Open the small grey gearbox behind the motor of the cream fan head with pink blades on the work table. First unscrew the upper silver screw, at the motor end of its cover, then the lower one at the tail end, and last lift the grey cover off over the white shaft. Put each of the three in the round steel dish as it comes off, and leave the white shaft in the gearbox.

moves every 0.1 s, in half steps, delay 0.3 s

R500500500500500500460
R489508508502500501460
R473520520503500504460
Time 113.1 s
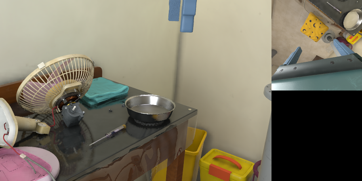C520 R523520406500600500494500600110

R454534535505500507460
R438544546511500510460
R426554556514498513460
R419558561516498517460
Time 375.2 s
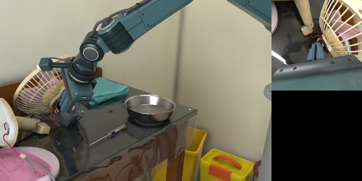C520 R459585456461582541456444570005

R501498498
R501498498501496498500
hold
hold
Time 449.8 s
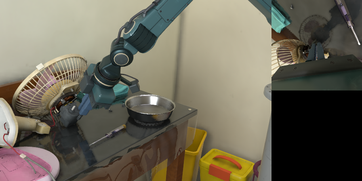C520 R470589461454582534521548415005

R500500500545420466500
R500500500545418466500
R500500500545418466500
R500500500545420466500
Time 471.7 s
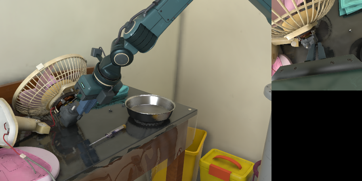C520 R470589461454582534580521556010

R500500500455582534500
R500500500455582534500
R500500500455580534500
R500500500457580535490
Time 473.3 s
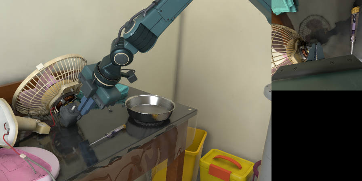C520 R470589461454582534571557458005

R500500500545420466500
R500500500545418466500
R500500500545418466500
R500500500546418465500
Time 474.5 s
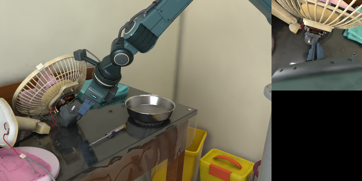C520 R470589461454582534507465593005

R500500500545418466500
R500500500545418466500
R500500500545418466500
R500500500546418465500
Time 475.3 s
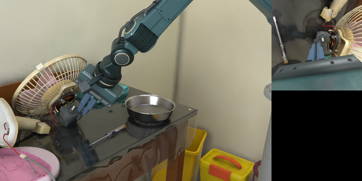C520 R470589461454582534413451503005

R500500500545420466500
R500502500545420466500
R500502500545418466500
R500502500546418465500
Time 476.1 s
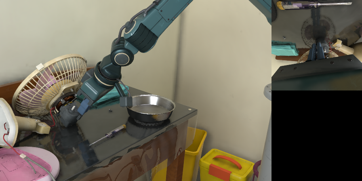C520 R470589461454582535467521408005

R500500500500500500510
R500500500500500500505
hold
hold
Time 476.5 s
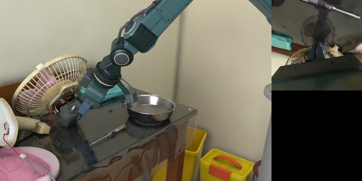C520 R470589461454582534478527406005

R500500500
hold
R500500500496504503500
R500500500482530514500
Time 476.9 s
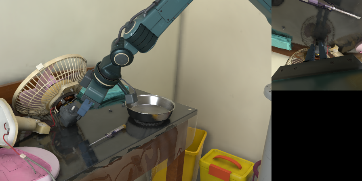C520 R470589461454582534478527406010

R500500500465560525500
R500500500457578533500
R500500500455582534500
R500500500455582534500
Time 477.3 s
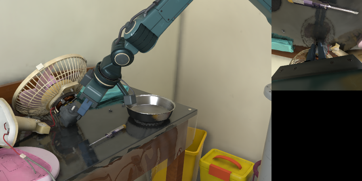C520 R470589461454582534457513411010

R500500500455582534500
R500500500455580534500
R500500500455580534500
R500500500454582535500
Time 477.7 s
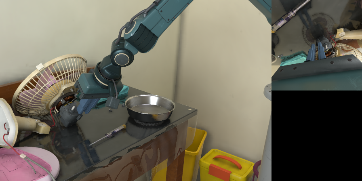C520 R470589461454582534416473452010

R500500500455582534500
R500500500455582534500
R500500500455582534500
R500500500455582534500
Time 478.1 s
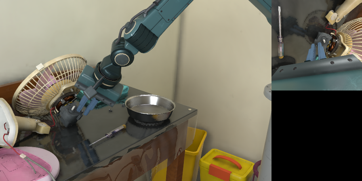C520 R470589461454582534417446517010

R500500500455580534500
R500500500454582535500
R500500500455580534500
R500500500455580534500
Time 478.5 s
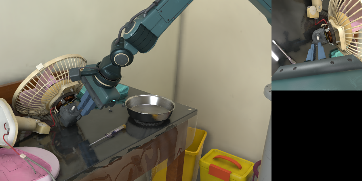C520 R470589461454582535459446573010

R500500500455582534500
R500500500455582534500
R500500500454582535500
R500500500455580534500
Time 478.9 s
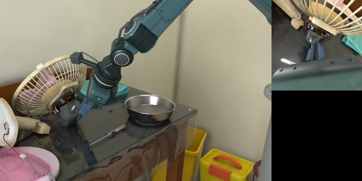C520 R470589461455582535528476593010

R500500500455580534500
R500500500455580534500
R500500500454582535500
R500500500455582534500
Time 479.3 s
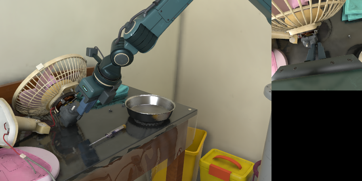C520 R470589461454582534572511569010

R500500500455580534500
R500500500455580534500
R500500500455580534500
R500500500455582534500
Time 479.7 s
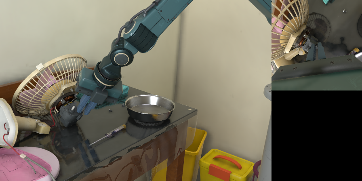C520 R470589461454582534589545509010

R500500500455582534490
R500500500455580534500
R500500500457580535500
R500500500465566527500
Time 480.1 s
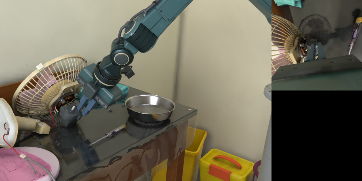C520 R470589461454582534556556439010

R500500500480538515500
R500500500501498498500
R500500500524456483500
R500500500539428470500
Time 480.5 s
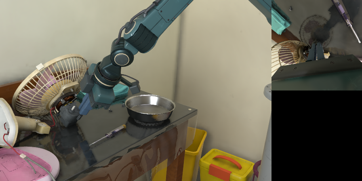C520 R470589461454582534520547414005

R500500500545418466500
R500500500545420466500
R500500500545420466500
R500500500545420466500
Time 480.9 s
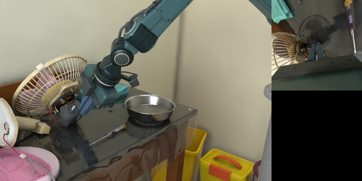C520 R470589461454582534565557451005

R500500500545418466500
R500500500545418466500
R500500500546418465500
R500500500545420466500
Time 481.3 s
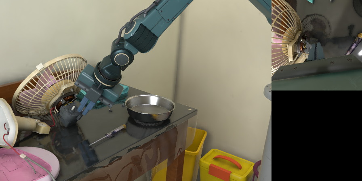C520 R470589461454582534589544515005

R500500500545420466500
R500500500545420466500
R500500500545420466500
R500500500545418466500
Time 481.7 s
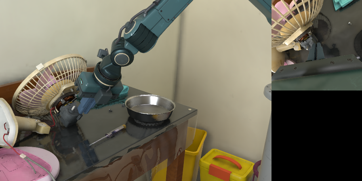C520 R470589461454582534573514567005

R500500500546418465500
R500500500546418465500
R500500500545418466500
R500500500545420466500
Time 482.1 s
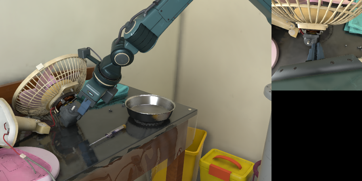C520 R470589461454582534523474594005

R500500500547420467500
R500500500545418466500
R500500500545418466500
R500500500545420466500
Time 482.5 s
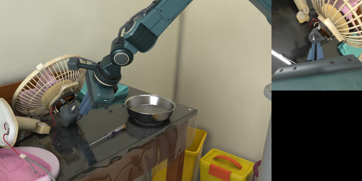C520 R470589461454582534462447576005

R500500500545420466500
R500500500545418466500
R500500500545418466500
R500500500545418466500
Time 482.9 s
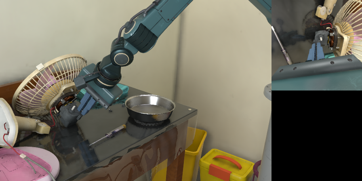C520 R470589461455582534418446521005

R500500500545418466500
R500500500545418466500
R500500500545418466500
R500500500545418466500
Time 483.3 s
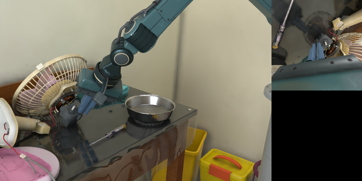C520 R470589461454582534415471456005

R500500500545420466500
R500500500544422468500
R500500500528448478500
R500500500511478490500
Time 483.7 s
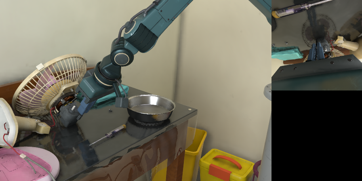C520 R470589461454582534453511412005

hold
hold
R500500500499500502510
R500500500500500500505
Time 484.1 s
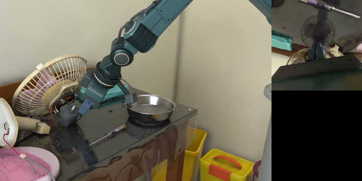C520 R470589461455582535476526406005

hold
hold
hold
hold
R500500500496502503500
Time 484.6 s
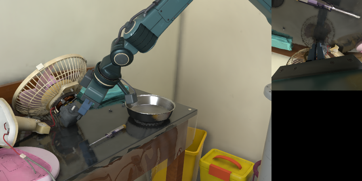C520 R470589461455582535476526406010

R500500500482528514500
R500500500468560525500
R500500500458578531500
R500500500455580534500
R500500500454582535500
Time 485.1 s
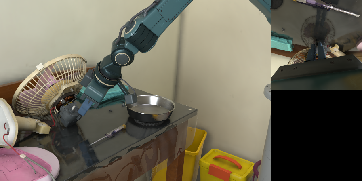C520 R470589461454582534456512411010

R500500500455582534500
R500500500455582534500
R500500500455582534500
R500500500455580534500
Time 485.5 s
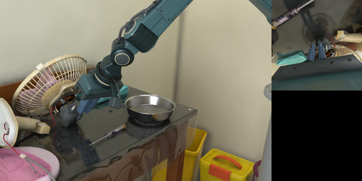C520 R470589461454582534416473452010

R500500500455580534500
R500500500455580534500
R500500500455582534500
R500500500455582534500
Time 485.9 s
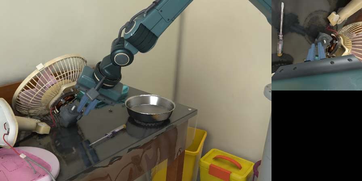C520 R470589461454582534415449509010

R500500500455582534500
R500500500455580534500
R500500500454582535500
R500500500455580534500
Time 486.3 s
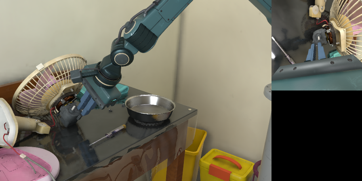C520 R470589461454582534458446573010

R500500500455580534500
R500500500455580534500
R500500500455582534500
R500500500455582534500
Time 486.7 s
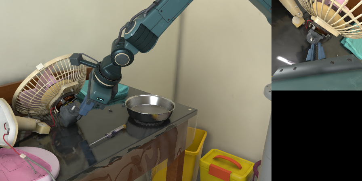C520 R470589461454582534520472594010

R500500500455582534500
R500500500454582535500
R500500500455580534500
R500500500455580534500
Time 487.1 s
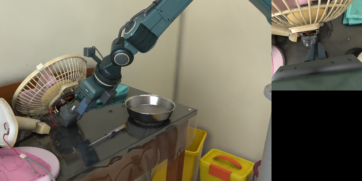C520 R470589461454582534567506574010

R500500500455582534500
R500500500455582534500
R500500500455580534500
R500500500454582535500
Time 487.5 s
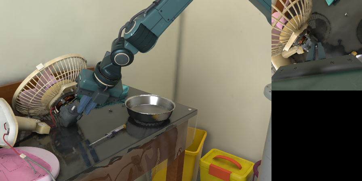C520 R470589461454582534589542518010

R500500500455580534490
R500500500455582534500
R500500500455582534500
R500500500464566529500
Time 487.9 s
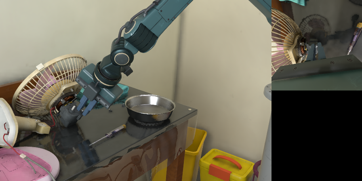C520 R470589461454582534567557453010

R500500500480536515500
R500500500503498499500
R500500500524456483500
R500500500539430470500
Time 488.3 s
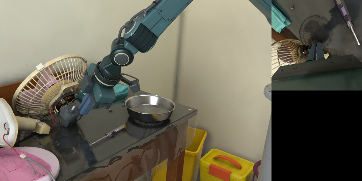C520 R470589461454582534521548415005

R500500500545420466500
R500500500545420466500
R501500498545418466500
R501500498545418466500
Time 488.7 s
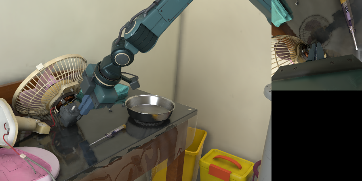C520 R470589461454582534554556437005

R501500498546418465500
R500500500543420465500
R500500500543420465500
R500500500545420466500
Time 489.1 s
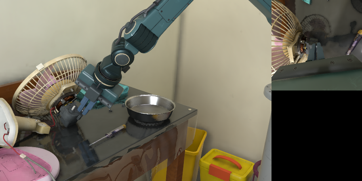C520 R470589461454582534587550499005

R500500500545418466500
R500500500546418465500
R500500500545420466500
R500500500545420466500
